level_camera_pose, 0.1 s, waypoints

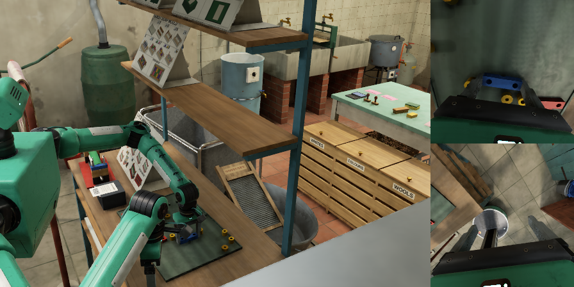R -159 771 810, 0 100 0, 5 0 -100, 110. L -109 1072 1329, -1 100 0, -87 -1 -49, 79. Base. Camera 1957, 0 44 90, 100 0 0
R460693452500600500505500400110 L473768582499600500413499451079 B500500500

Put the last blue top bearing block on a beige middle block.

L473760583500600500413499452069
